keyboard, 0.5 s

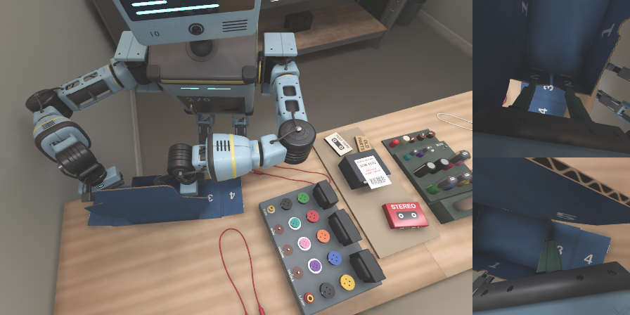R -413 698 246, 17 95 -26, -86 1 -51, 0. L -161 709 285, 0 100 0, -8 0 100, 56. Base. Camera 795, -3 86 50, 100 3 0

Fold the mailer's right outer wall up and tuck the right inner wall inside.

R> a111 f23 w3 k3 e18 l1 L> a1 r2 z13
